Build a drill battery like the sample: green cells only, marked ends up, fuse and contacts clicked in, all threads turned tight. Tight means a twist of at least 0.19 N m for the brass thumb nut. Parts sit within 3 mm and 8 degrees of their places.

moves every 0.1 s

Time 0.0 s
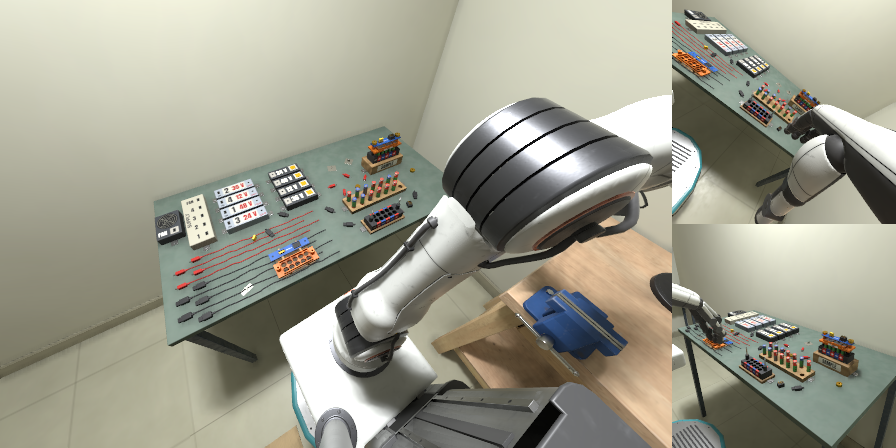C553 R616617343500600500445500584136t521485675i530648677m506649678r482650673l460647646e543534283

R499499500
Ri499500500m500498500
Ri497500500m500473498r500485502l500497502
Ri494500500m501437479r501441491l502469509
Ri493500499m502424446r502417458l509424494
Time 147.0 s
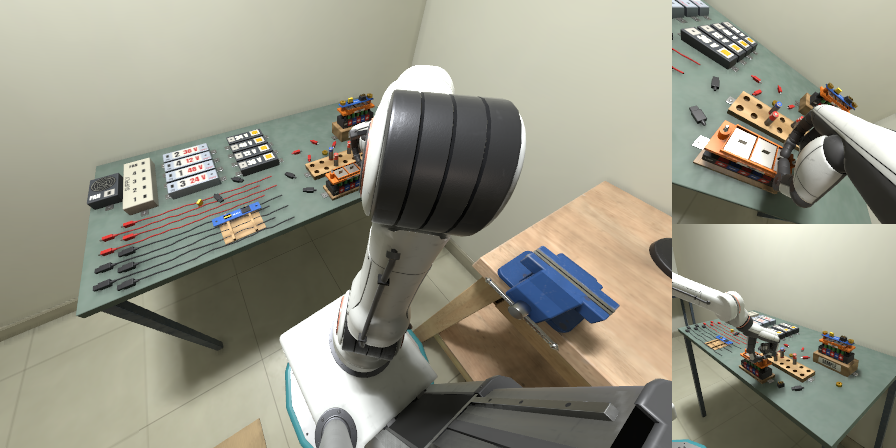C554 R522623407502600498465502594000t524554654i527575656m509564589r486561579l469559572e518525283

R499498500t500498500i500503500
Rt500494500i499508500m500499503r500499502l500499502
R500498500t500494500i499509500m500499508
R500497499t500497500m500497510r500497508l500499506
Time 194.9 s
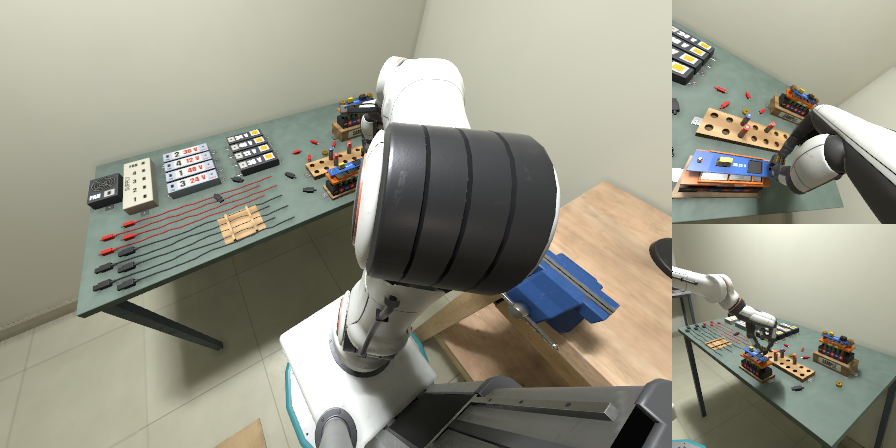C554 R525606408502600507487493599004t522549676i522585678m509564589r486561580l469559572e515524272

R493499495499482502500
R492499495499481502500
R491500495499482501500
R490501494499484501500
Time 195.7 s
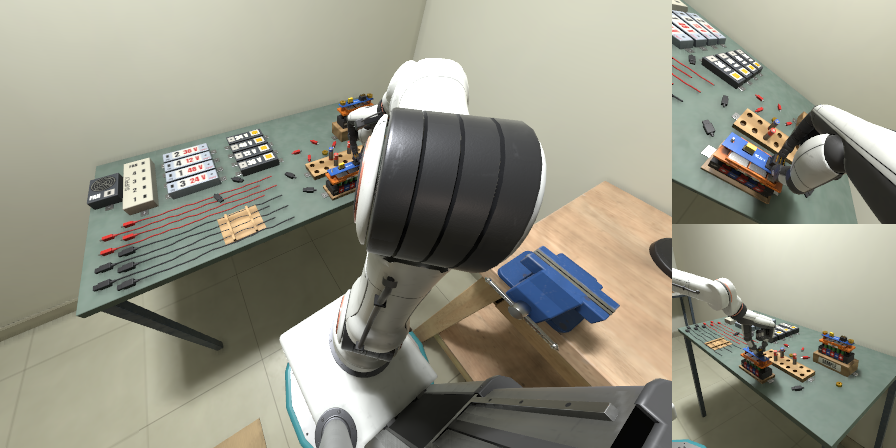C554 R518610404498600506455494589004t522549676i522585678m509564589r486561580l469559572e516524276

hold
hold
hold
R499499499499498496500
R497499498497495491500
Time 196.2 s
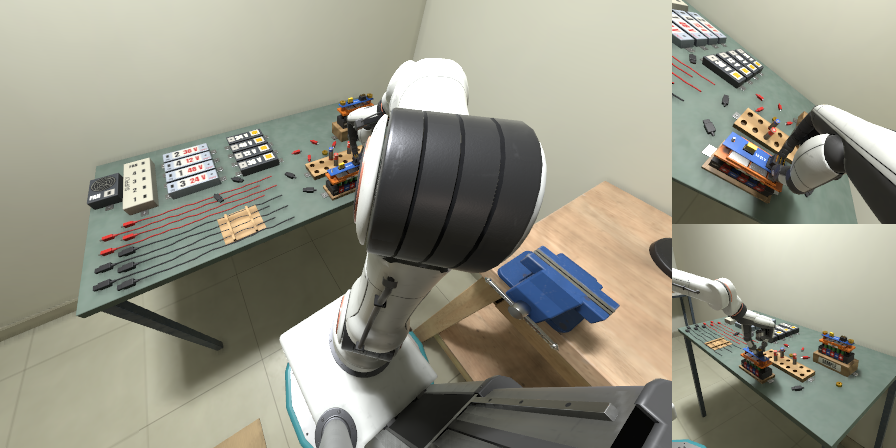C554 R518610404500600505454495589004t522549676i522585678m509564589r486561580l469559572e516524276

R496500498497495491500
R499502500
R501503502
R501503502t502516495
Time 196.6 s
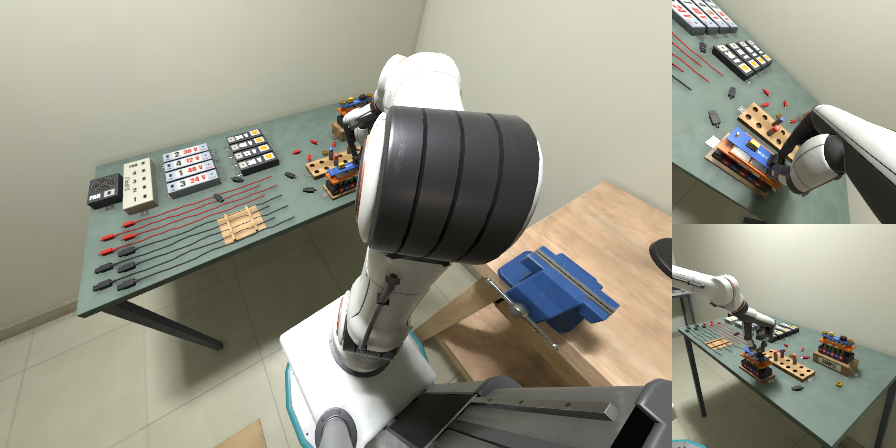C554 R518610404508600503450502586004t522549676i522585678m509564589r486561580l469559572e516524277

R500503502
R500504502
hold
R500499499
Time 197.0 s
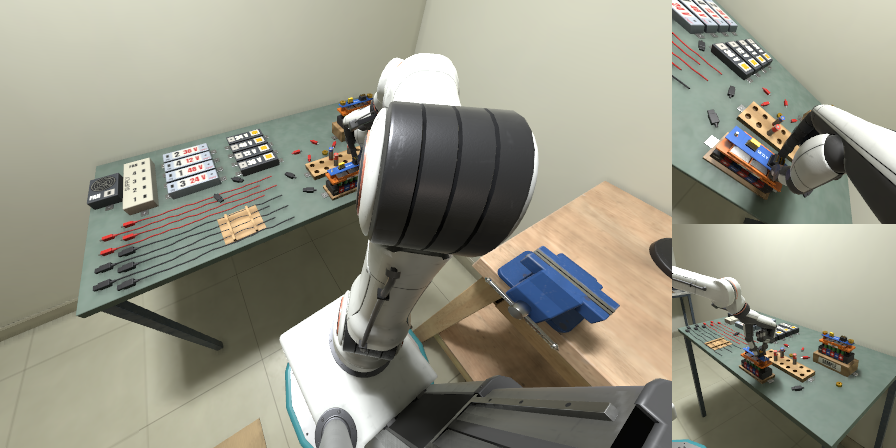C554 R518612405508600503450502586004t523549677i522584678m509564589r486561580l469559572e516524278

hold
hold
hold
hold
hold
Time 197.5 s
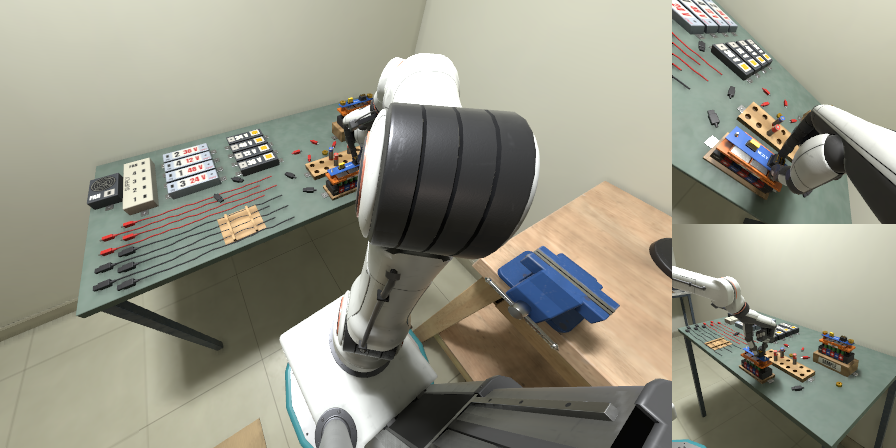C554 R518612405508600503450502586004t523549677i522584678m509564589r486561580l469559572e516524278

Rt500516495i503483494
hold
hold
R500500500
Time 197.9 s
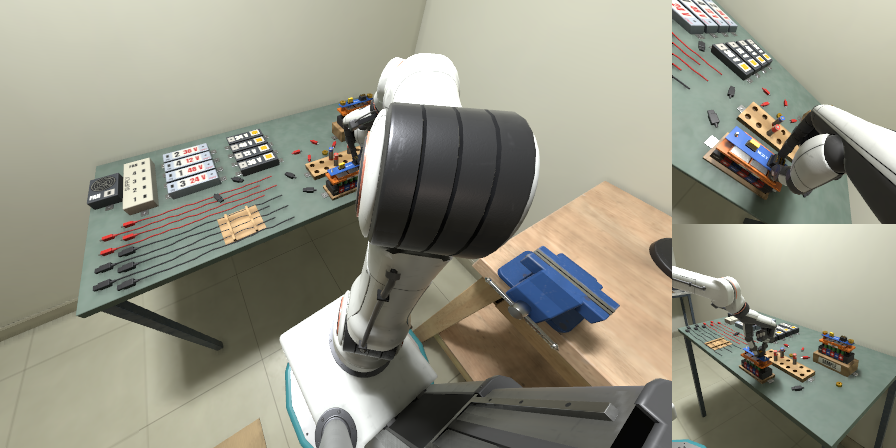C554 R518612405508600503450502586004t522549677i522584678m509564589r486561580l469559572e516524278

hold
R500500500
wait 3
R500500500
R499500501
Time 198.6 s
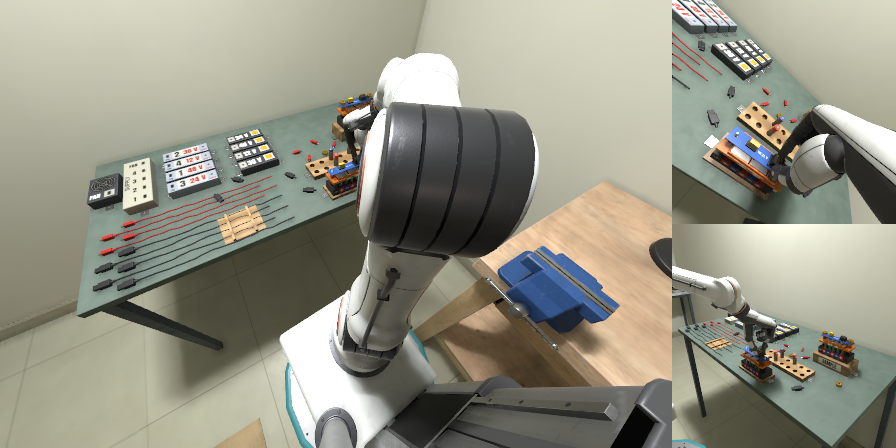C554 R518612405508600503450502586004t522549677i523584678m509564589r486561580l469559572e516524278

R498500501
R498500501
R499500500501500502500
R501501499502500505500
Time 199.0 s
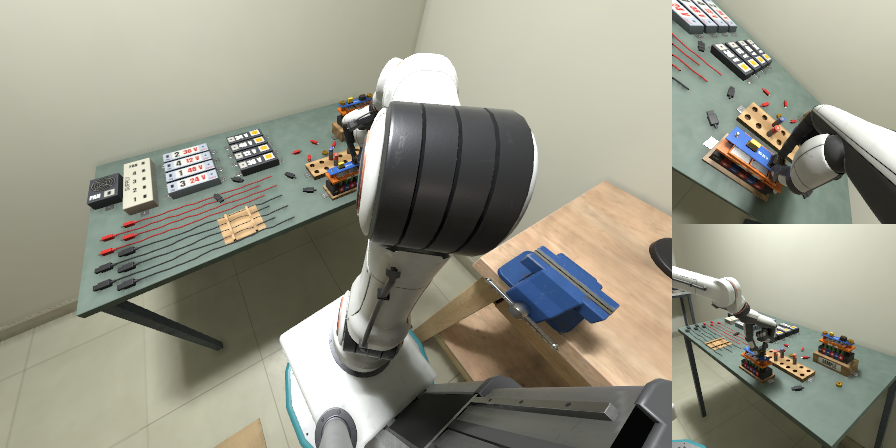C554 R517612405507600503450501587004t522548677i523584678m509564589r486561580l469559572e516524278

R504503498503500507500
R505503498503500507500
hold
hold
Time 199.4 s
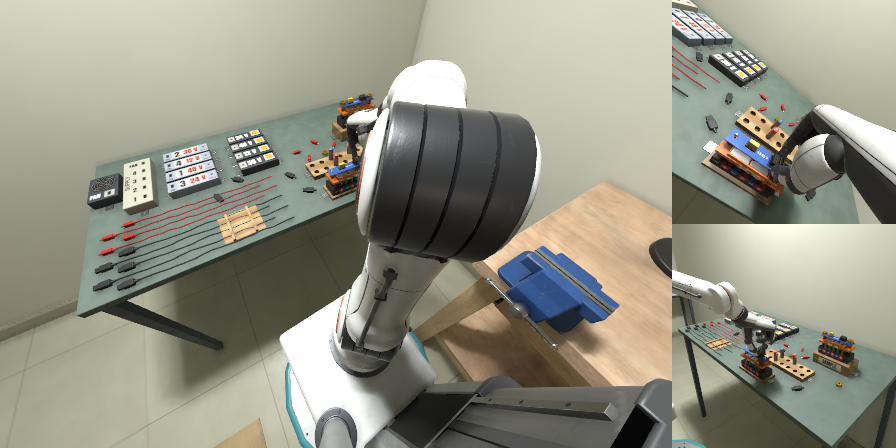C554 R518613405499600507450494586004t523548677i523584678m509564589r486561580l469559572e516524278

R500502500500500501500
hold
R500502500500500500500
hold
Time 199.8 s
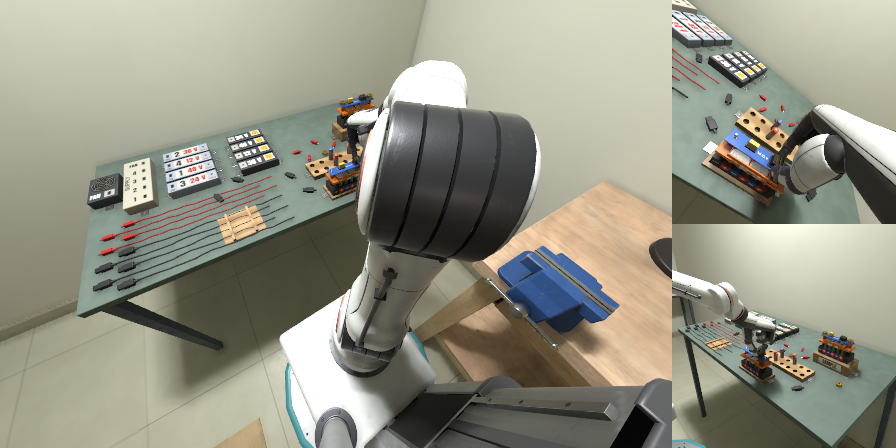C554 R518613405498600507450493587004t523548677i523584678m509564589r486561580l469559572e516524278

Rt500521493i503481493
R500504500t501530488i505472488m500500501l501500501
R500505500t501531488i505470488
R500507500
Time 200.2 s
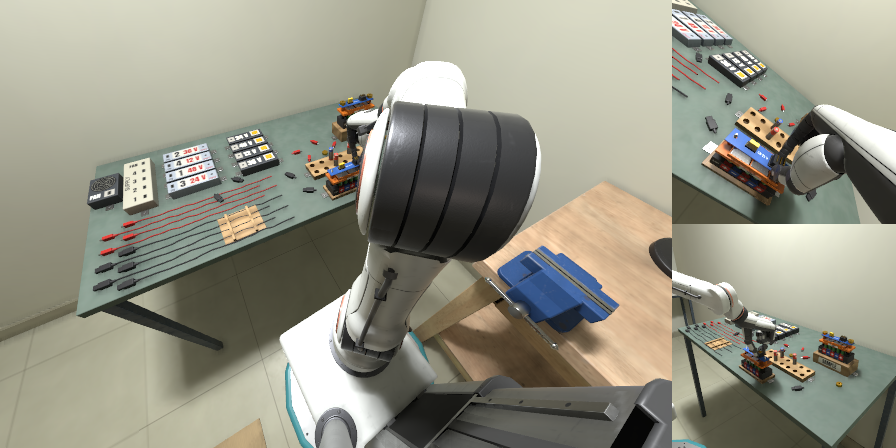C554 R518613405498600507450493587004t522549676i522583678m509564589r486561580l469559573e516524278

R501508500
R501510500
R501511500
R500511500
hold
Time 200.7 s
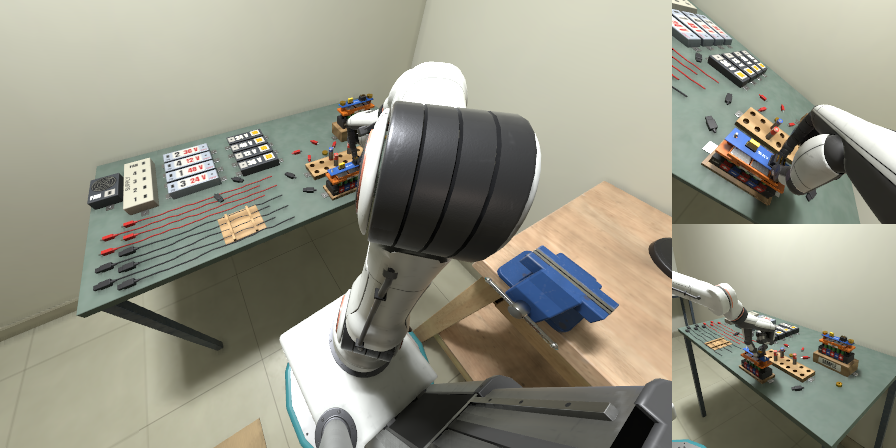C554 R518613405498600508451492587003t522549676i522583678m509564589r486561580l469559573e517524278

hold
R500513500t503538484i507463483m500500499
R500516500t504539483i508462482
R500518500t504540483
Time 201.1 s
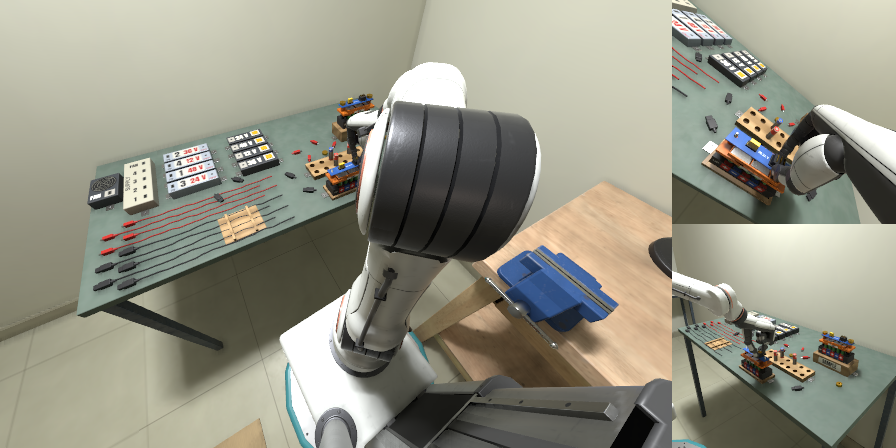C554 R518613405498600508451492587003t523549676i522583678m509564589r486561580l469559573e517524278

R500519500
hold
hold
R500509501t501521493i503480493
R500500501t500499500i500499500
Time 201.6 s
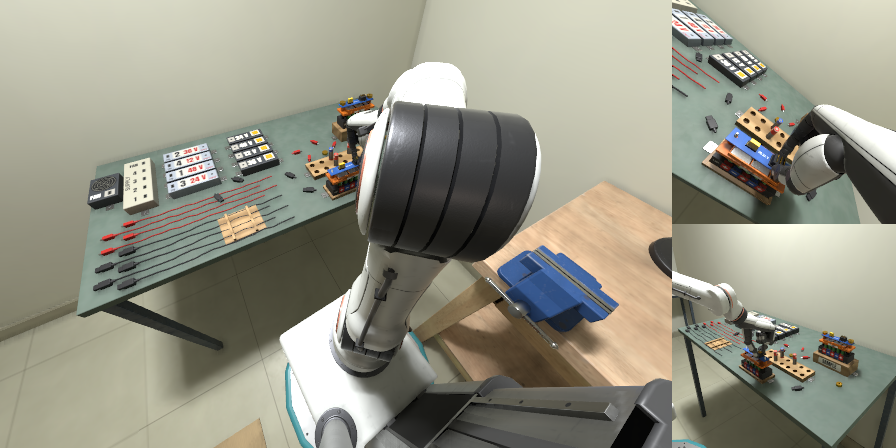C554 R518613405498600508450492587003t523549676i522583678m509564589r486561580l469559573e517524278

R501499501i500501500
Rt500499500i500501500
Rt500499500i500502500
Rt499499500i499502500
Rt499492500i499509500m500498506r500497504l500499502
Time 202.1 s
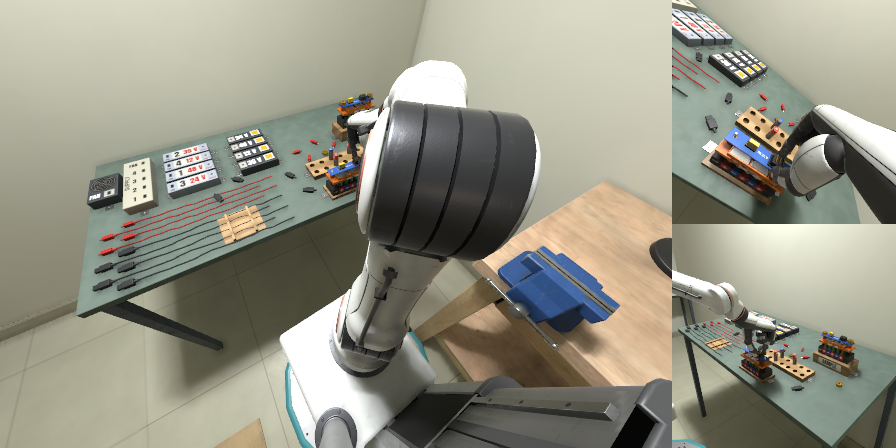C554 R519613405498600507450493586008t523546676i522586678m509564589r486561580l469559573e517524278

Rt498488500i499510500m500499506r500496505l501497508
R499499499t499491500m500499511r500498509l500499506
Rt500497500m499500507r500499507l500499503
Ri500501500m499501505r500500506l500500502
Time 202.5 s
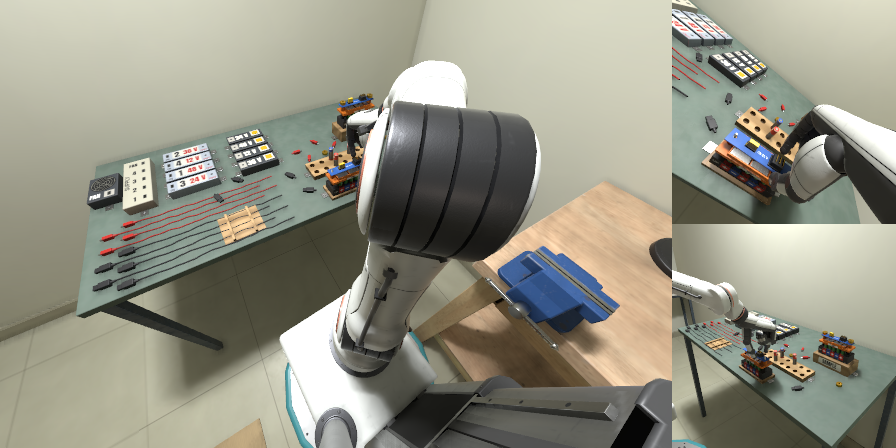C554 R518613405498600507450493586023t521535676i521597678m509562599r486558589l469557579e517524278

Rt500501500m500500503l501500502
Rm500500503r500500503l501500502
Rm500500503l501500502
R500500500m500500503l500500502
Rl500500502
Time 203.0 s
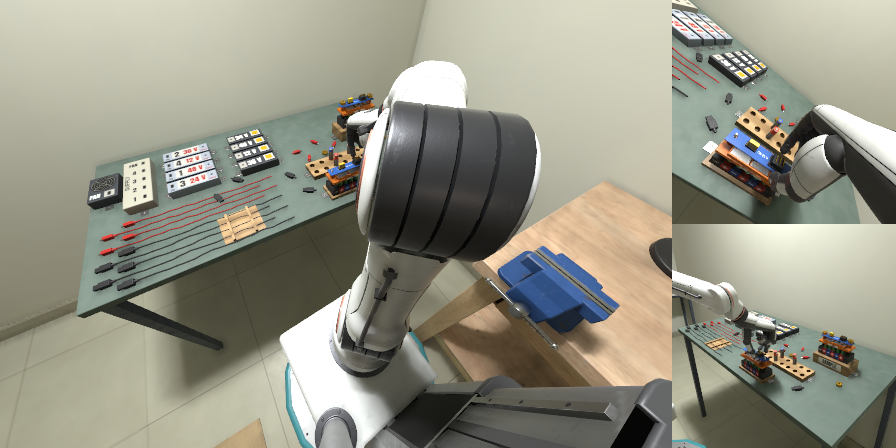C554 R518613405498600507450493586022t522536676i521597678m509562604r486557593l469557582e517524278

R500500500m500500502l500499502
hold
Rl501499501
hold
Rt500495500i500505500
R500498499
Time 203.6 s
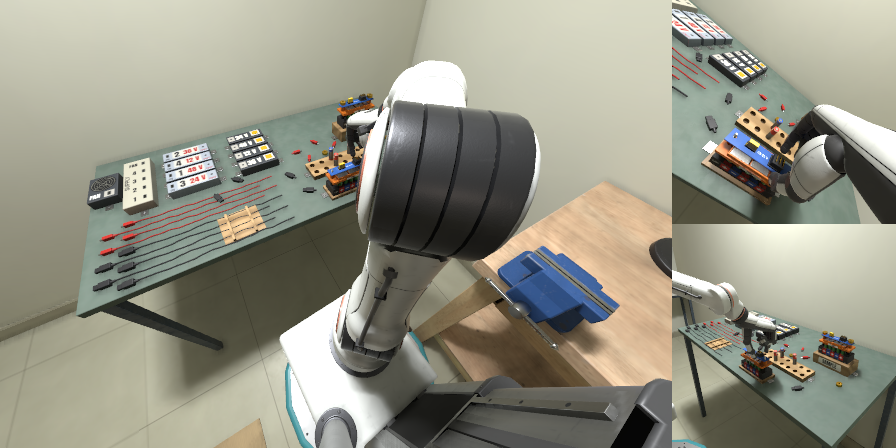C554 R518613405498600507450493586026t521534677i522600678m509562605r486557594l470555585e517524278

R500490500
R499479501
R495476507500498500500
R489482515499494500500
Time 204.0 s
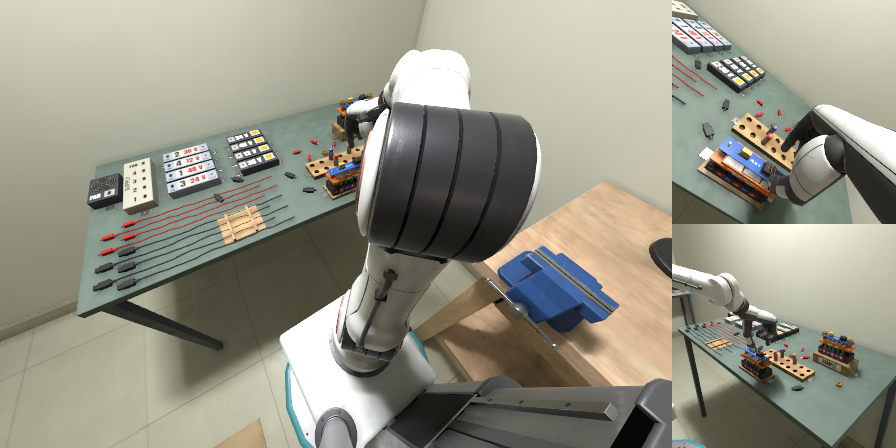C554 R517606406498600507449493586030t521531677i522602678m509562605r486557594l470555585e516524278

R485493521499489500500
R483503524500484500500
R483510525500481500500
R482513525499481500500
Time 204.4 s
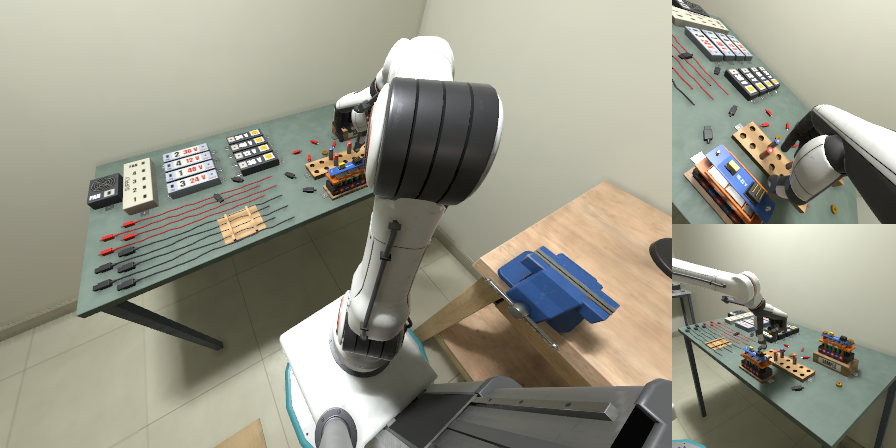C554 R510607418498600505429495570030t521531677i522602678m509562605r486557594l470555585e519526292

R482513525500482500500
R483513524500482501500
R483513524500482501500
R483513524500482501500
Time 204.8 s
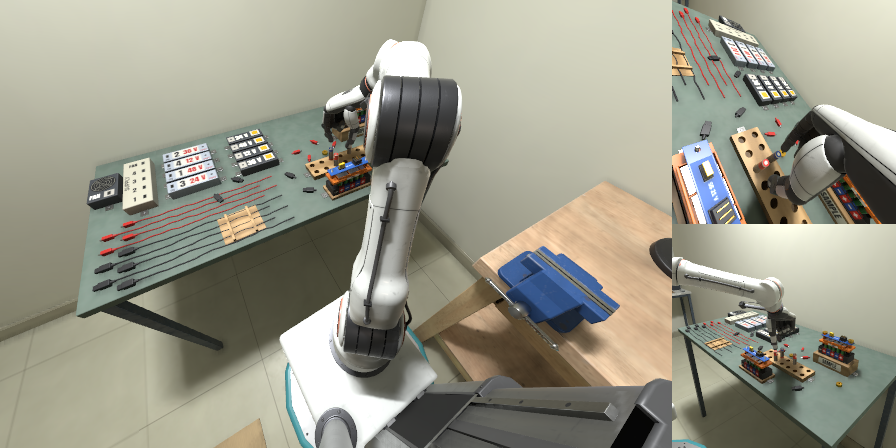C553 R501616432497600503412496547030t521531677i522602678m509562605r486557594l470555585e521537316

R483513524500482500500
R483512524500482500500
R482512524500482500500
R483513524500482500500
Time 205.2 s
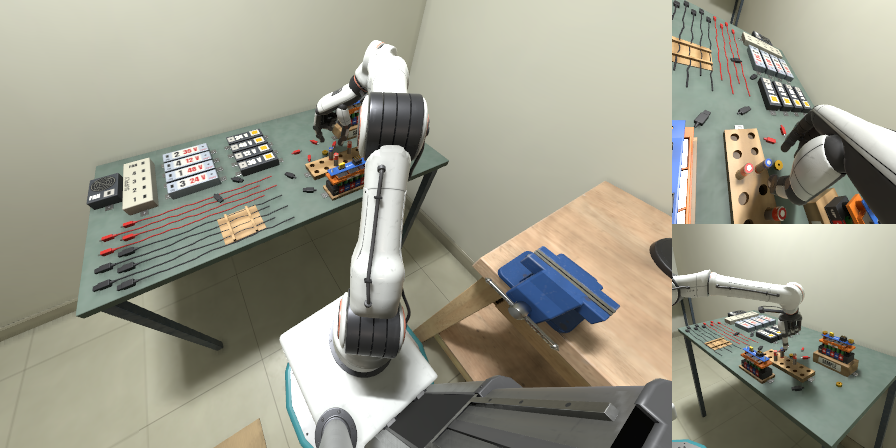C553 R494622443497600502402497521030t521531677i522602678m509562605r486557594l470555585e521549335

R483517523499483500500
R485523522499485501500
R488527516500490501500
R494528509
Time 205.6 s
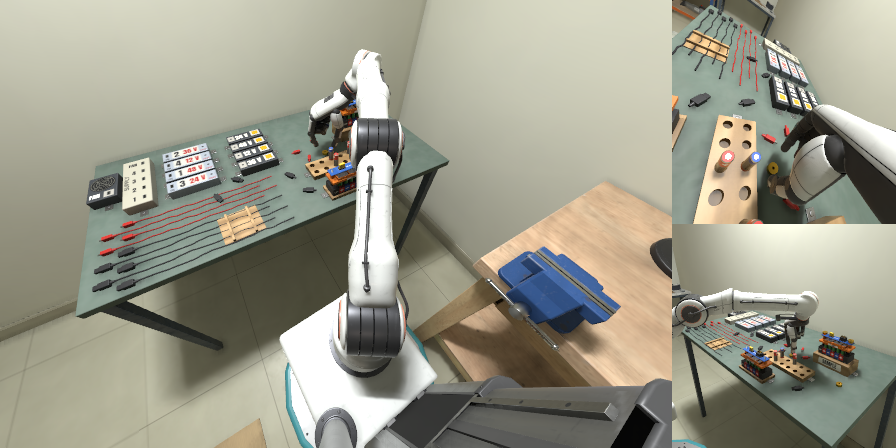C553 R488633451496600500400496501030t521531677i522602678m509562605r486557594l470555585e520568352

R498521503501499500500
R499510500
hold
hold
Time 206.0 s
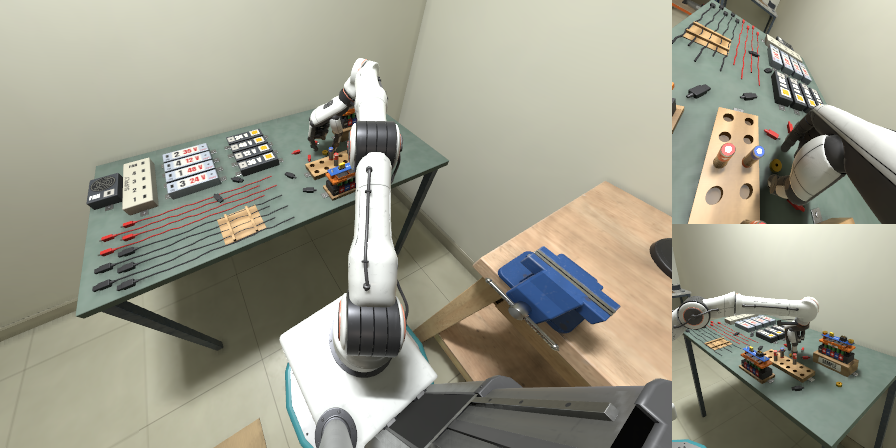C553 R487637452496600500400496501030t521531677i522602678m509562605r486557594l470555585e519570353

hold
hold
hold
R500498498
hold
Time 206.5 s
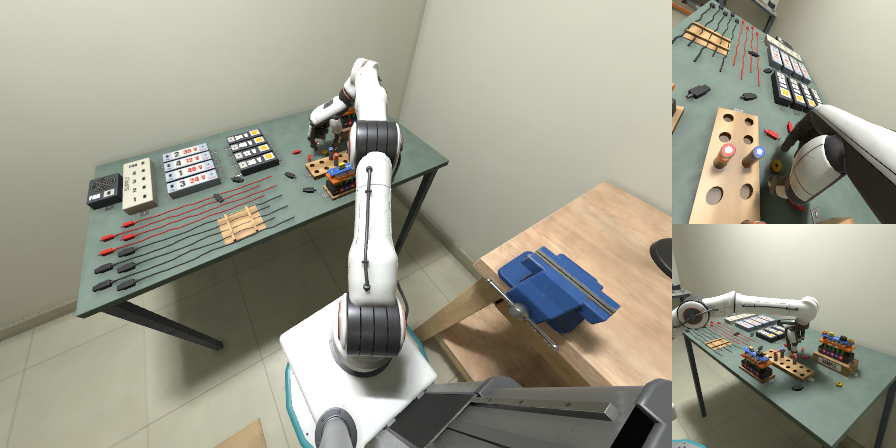C553 R487637452496600501400496501030t521531677i522602678m509562605r486557594l470555585e519570353

R500498499
hold
hold
Rt500504500i500497500
R500501499t500505499i500496499
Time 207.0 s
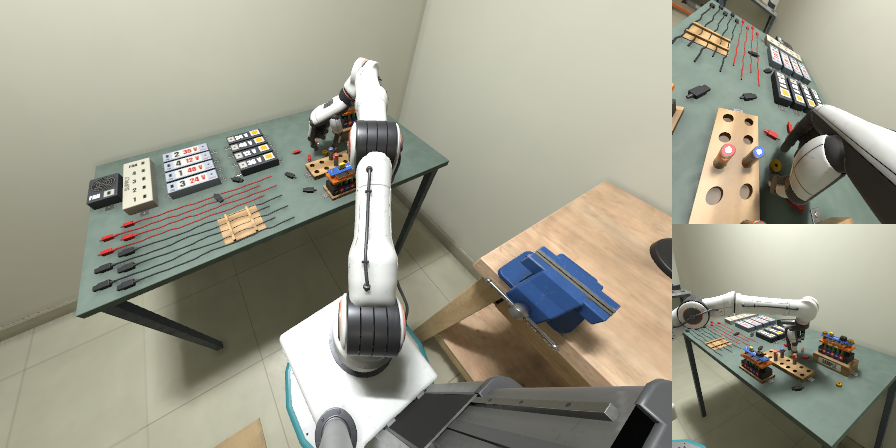C553 R487637452496600501400496501027t522533676i522601678m509562605r486557594l470555585e519570353

R499503500t501517497i502484497m500500497r500500497l500501498
R499504500t500502500i500497500m499500500r500500501l501500500
R500503499t501509498i501491498m500500499r500500499l500500499
R500503498t499493502i498505502m500500502r500500502l500500501
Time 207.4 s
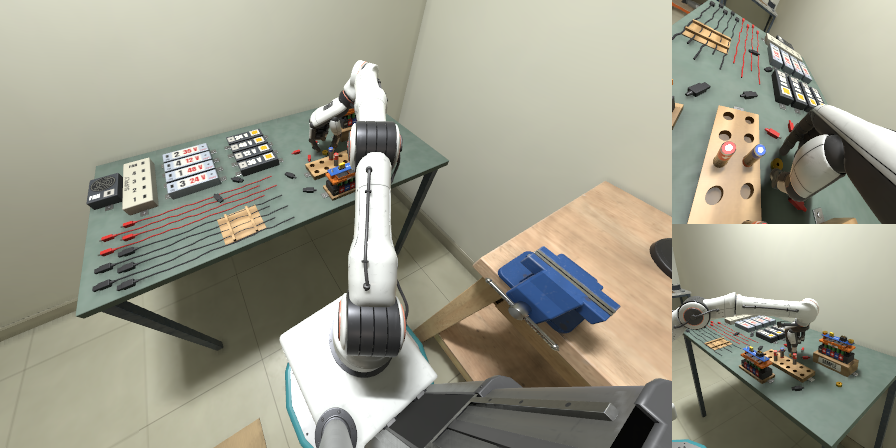C553 R487639452496600500400496501015t522541675i523593677m509562604r486557593l470556584e519571354

R500503499r500500501l500500501
R500504499i499505501
R500504499
R500504499
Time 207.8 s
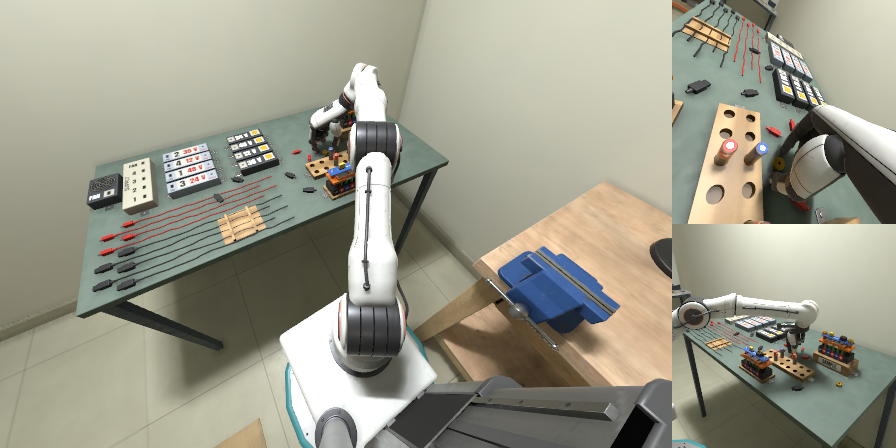C553 R487640452496600501400496501022t521536677i522596678m509562606r486557594l470555585e519571354

R500499499
hold
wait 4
Rt500506500i499497500
Rt500507500i499496500
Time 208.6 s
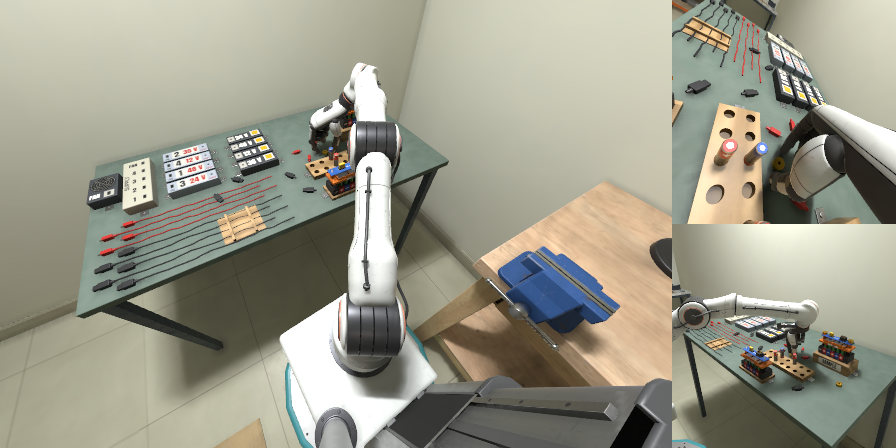C553 R487640452496600501400496501021t521537677i522596678m509562606r486557594l470555585e519571354

Rt500507500
Rt500506500i500495500
Rt500505500
Rt500505499i500495500
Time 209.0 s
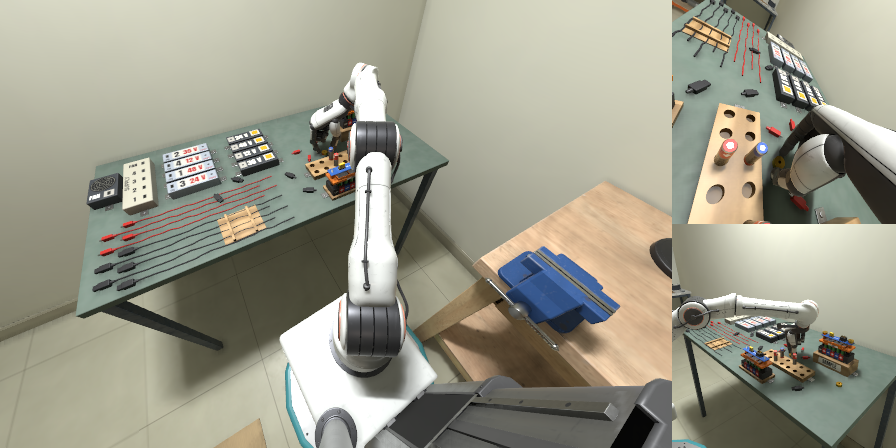C553 R487640452497600500400496501010t521545677i521590678m509562606r486557594l470555585e519571354

Rt500505499i500495500
Rt500501500i500499500
Rt501505498i501495498m500500498r500500498l500500499
Rt501510497i501491497m500499495r500500496l501500496
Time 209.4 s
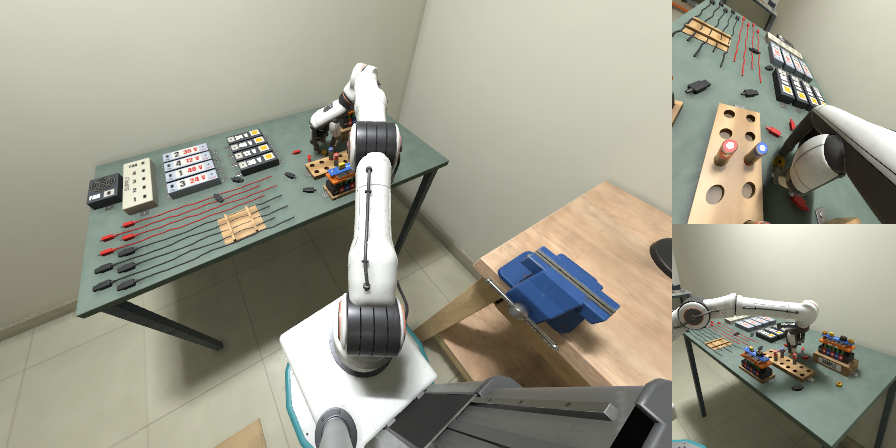C553 R487640452496600500400496501008t521546677i522589678m509562605r486557594l470556585e519571354

Rt501512497i501490497r500500496
Rm500500495r500500496l501501496
Rm500500495r500500496l501501496
Rr500500496
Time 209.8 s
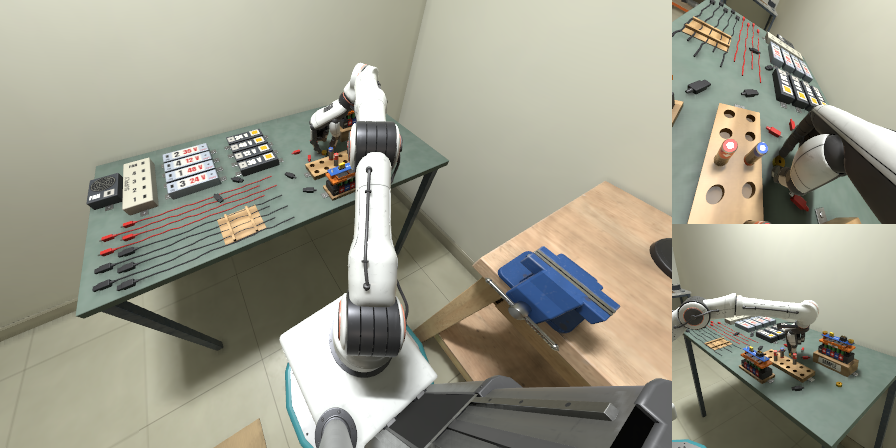C553 R487640452496600500400496501006t521548676i522588678m509562599r486557588l470556579e519571354

Rm500500496r500501496l500501497
Rm500500496r500501496l500501497
hold
R500495498m500500496r499501496l500501497
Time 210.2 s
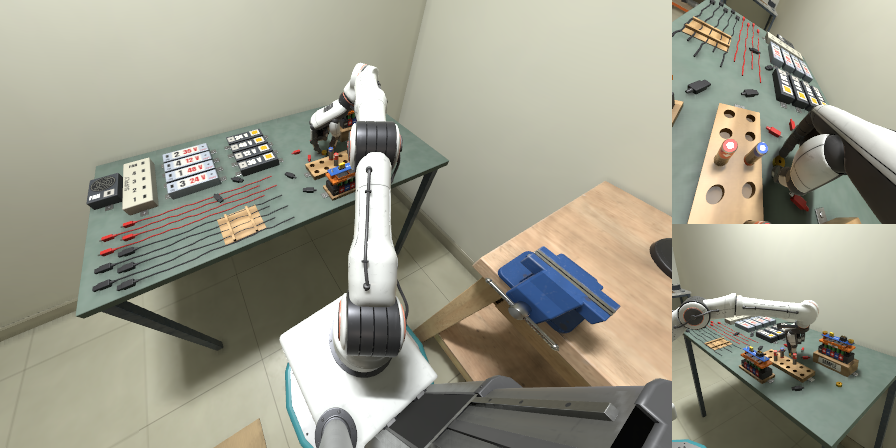C553 R487640452496600500400496501006t521548676i522588678m509562594r486558583l470558575e519571354

R500484499
R500471497m500501497r499502498l500501498
R501461491500502500500
R503459484500505500500t502510497m500502498r500502499l500501499
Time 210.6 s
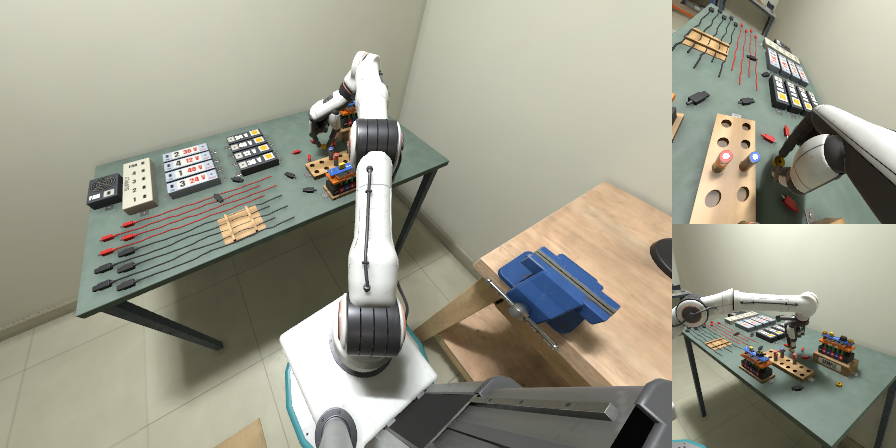C553 R487630450496600501400496502006t521548676i522588678m510563590r486559580l469559573e519567351

R504468478500510500500
R504479474500514500500
R504486469500516500500
R505487466500517499500
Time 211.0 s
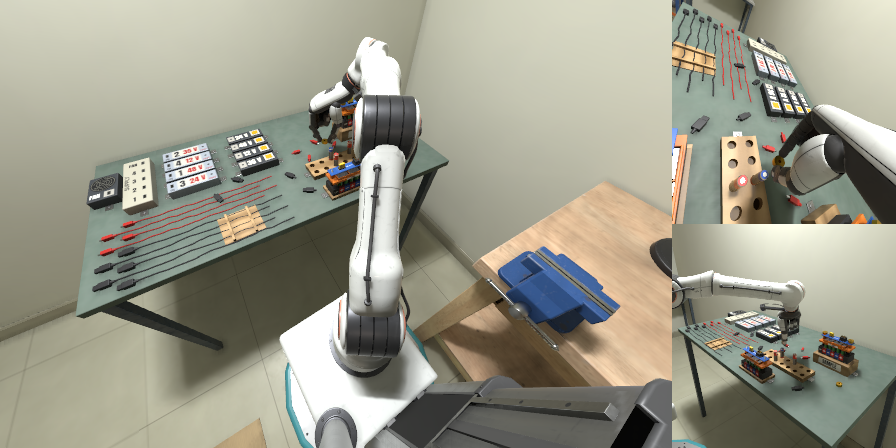C553 R489620440496600501402496522007t522548676i522588678m510564589r486560580l469560572e519549334

R506488464500518499500
R506489464500518500500
R506489465500518500500
R505489465499518500500
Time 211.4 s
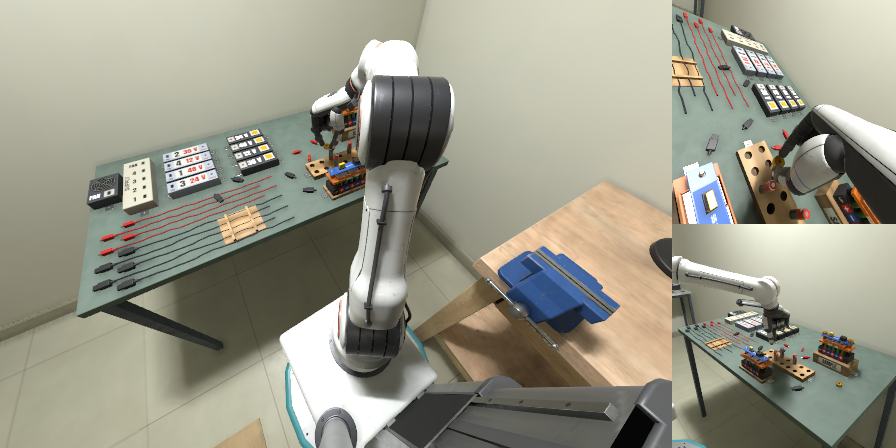C553 R492615425497600502412496548007t522548676i522588678m510564589r486560580l469560572e518535311

R505488464499518499500
R505489465500518499500
R505489465500518499500
R506489465499517499500
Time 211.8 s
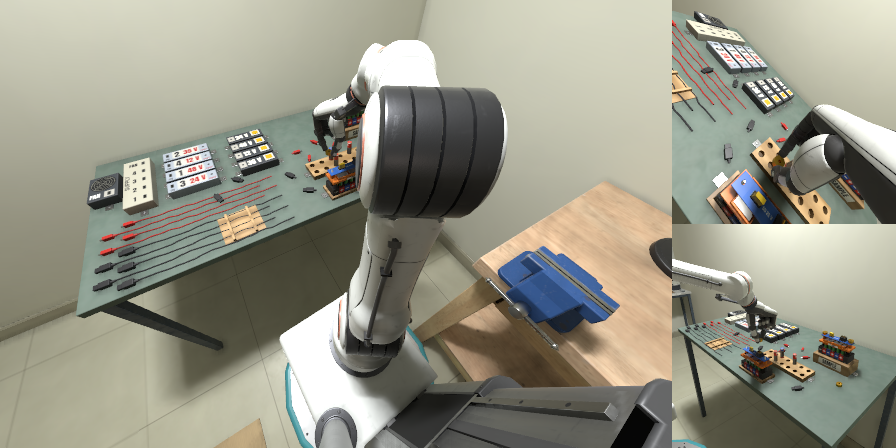C553 R494611410498600503429496570007t522548676i522588678m510564589r486560580l469560572e517529288

R506492466499516499500
R505496467500515499500
R503505476500509499500
R502512487
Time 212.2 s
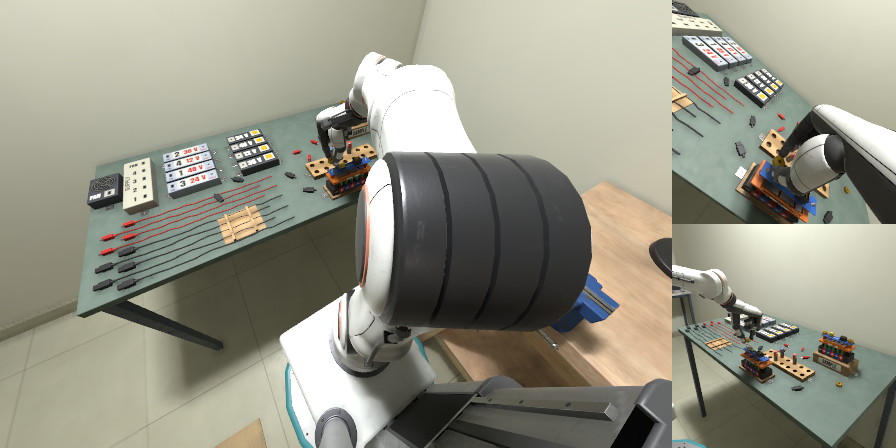C554 R497606394499600504446496584007t522548676i522588678m510564589r486560580l469560572e515525265

R501511496
R501504499
R500500500499500500500
R500499500
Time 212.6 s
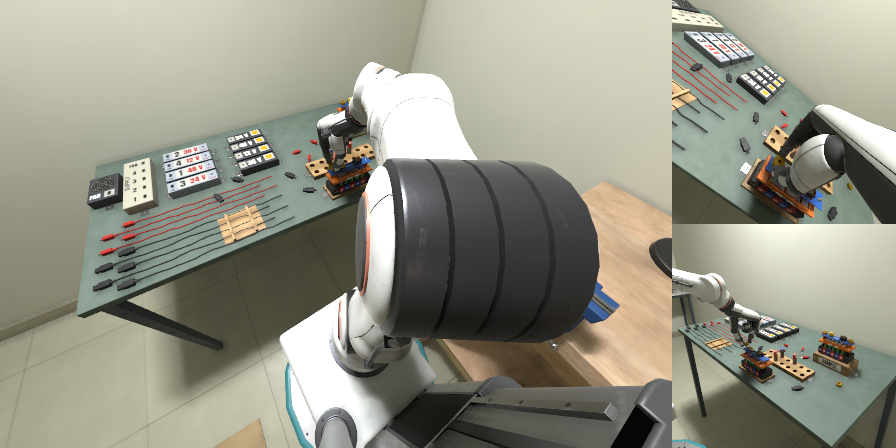C554 R497609392499600503446497584007t522548676i522588678m510564589r486560580l469560572e515525265

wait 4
R500500500
hold
hold
hold
R501501500
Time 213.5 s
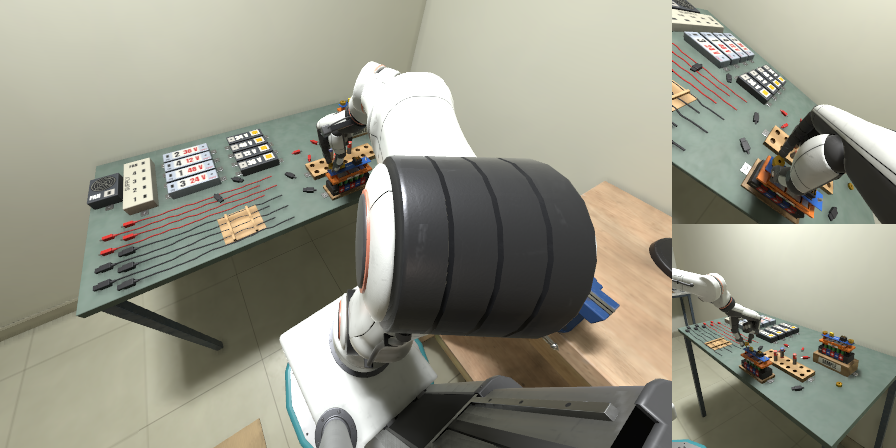C554 R497609392499600502446498584007t522548676i522588678m510564589r486560580l469560572e515525265

R501502500501499501500
R500504500
R500504500
R500505500
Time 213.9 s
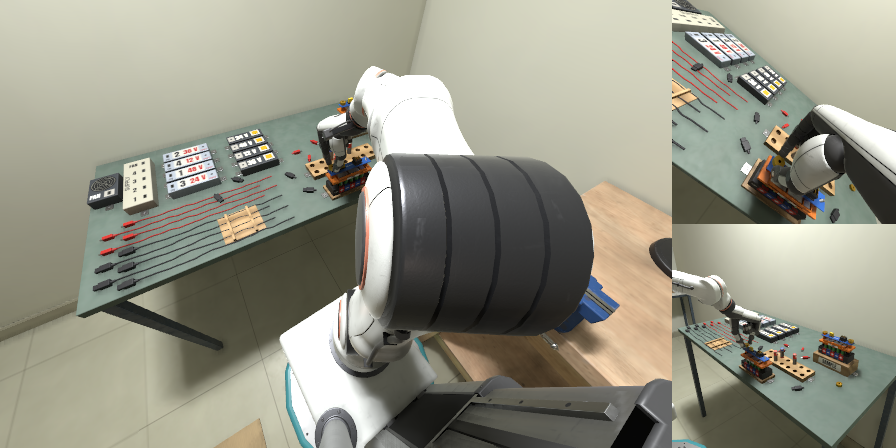C554 R497611393498600503445496584007t522548676i522588678m510564589r486560580l469560572e515525265

R501505499
R500505499
R500505500
R500500500
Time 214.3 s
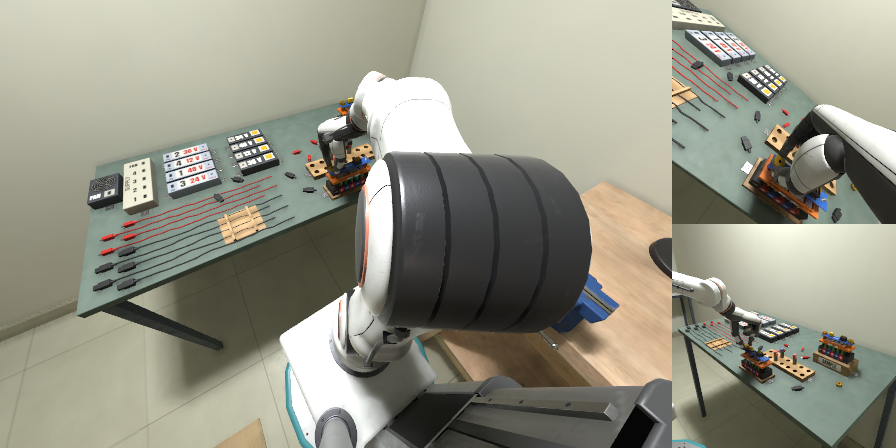C554 R497612393498600503445496584007t522547676i522588678m510564589r486560580l469560572e515525266

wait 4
Rt500510497r499501499
hold
R500499500t500505499i501496499r500501500
Rt501500500i500501500r501499500
Rt500499500
Rt500499500i499502500
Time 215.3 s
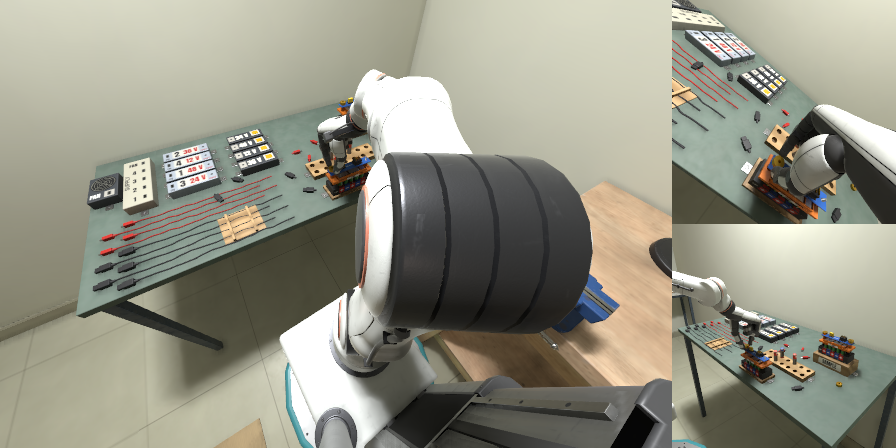C554 R497612393498600503445496584010t522546677i522589678m510564589r486560580l469560572e515525266

R500501499501500501500t500498500i500502500
R499505499503500502500t500497500i500503500
R499506499504501502500t500491500i500506500m500500503r499500505l500499502
Rm499498510r499498505l501497508
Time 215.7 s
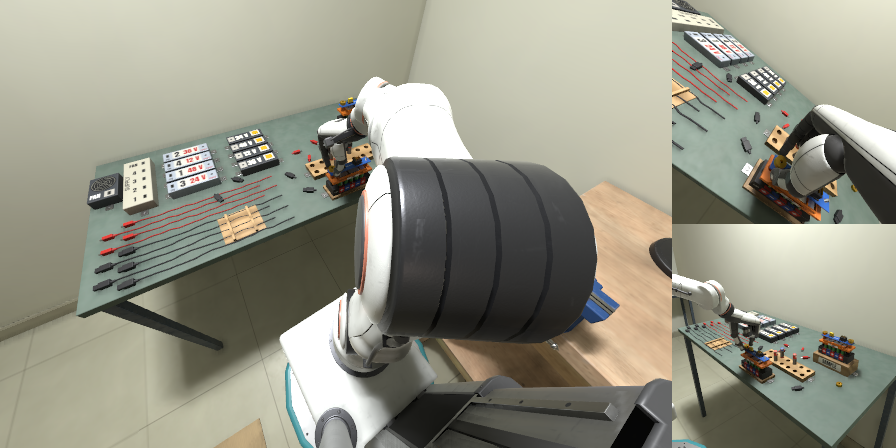C554 R497613392496600506446492584016t522541677i522593678m510564589r486560581l469559573e515525264

Rt500495500m500499507r500498510l501498505
Rm500500504l502497505
Rt500502500i500501500m500500508r500499506l501499506
Rt500506500i500496500m499499509r500500504
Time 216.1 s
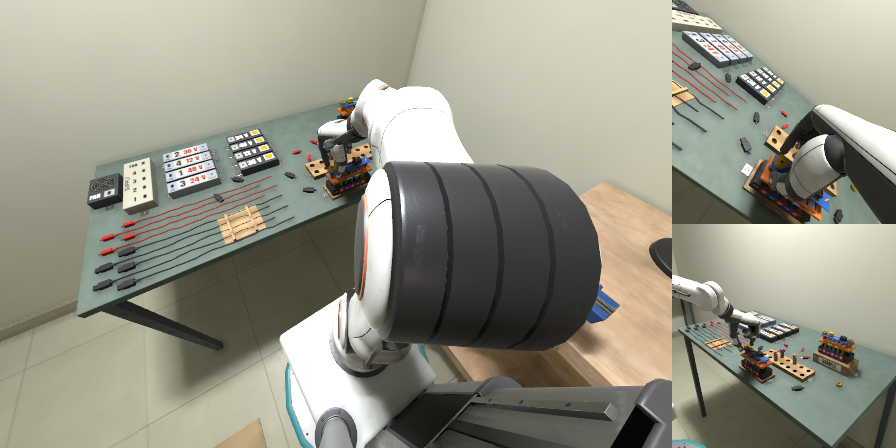C554 R497613393496600507446492584022t521536677i522597678m509563597r486557590l470556580e515525264

Rl500500504
Rt500505500
Rt500504500i500496500
Rt500504500i500496500
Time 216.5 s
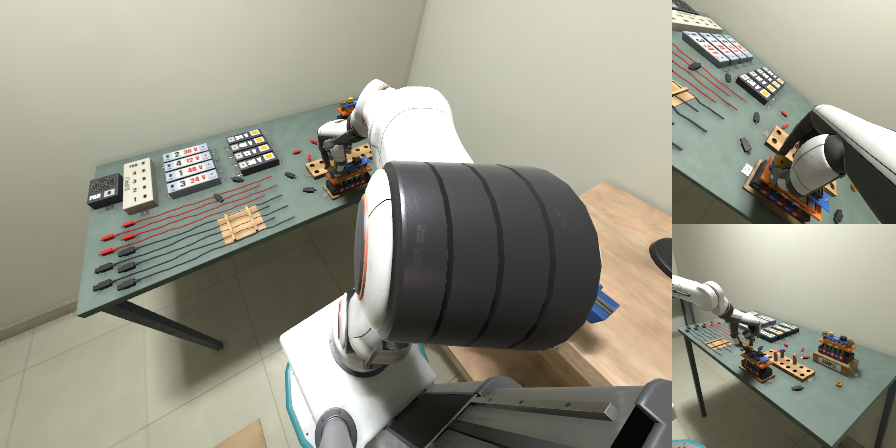C554 R497613393496600507446492584012t522544677i522593678m509561605r486557593l470555585e515525264

Rt500504500i500496500
Rt500499500i500495500
Ri500495500
Ri500495500
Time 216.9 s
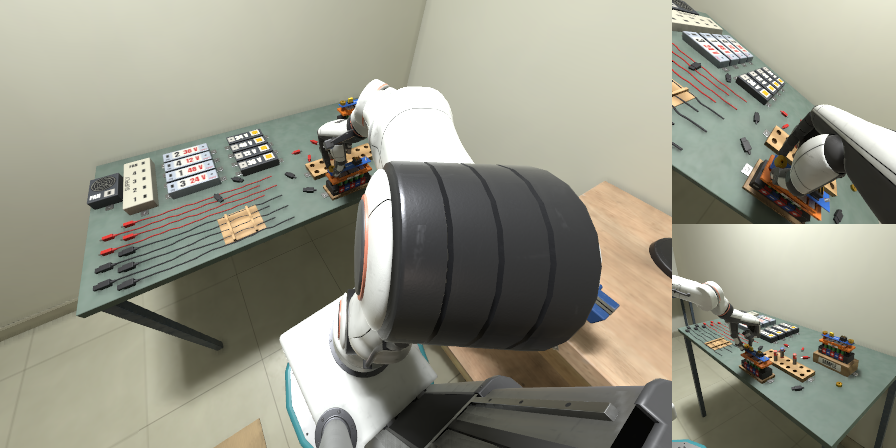C554 R497613392496600507446492584010t522544677i522588678m509562605r486557593l470555585e515525264

Rt500505499i500497499
Rt501511497i501492497m500500496r500500497l500501497
Rt501516496i502487496r500500496l501501496
Rt501516496i502486496m500500495r500500496
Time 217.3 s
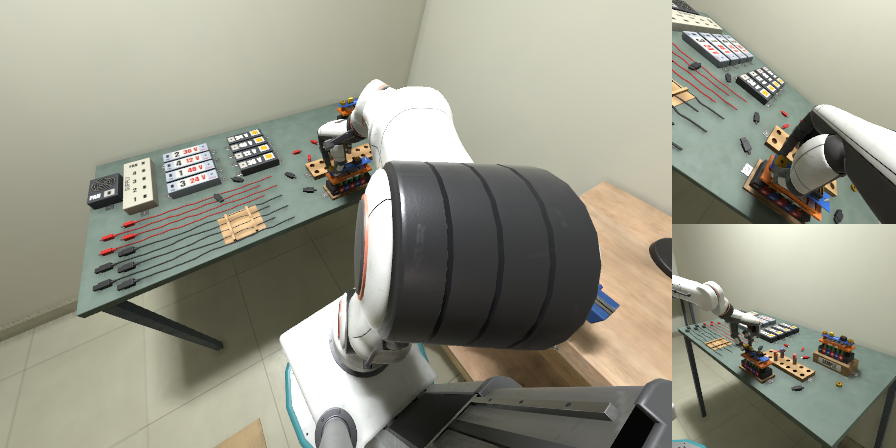C554 R497614392496600507446492584007t522546676i522586678m509562602r486557590l470556581e515525264

Rm500500495r500500496l501501496
Ri502486495r500500496
Rm500500496r500501496l500501497
Rm500500496r499501496l500501497
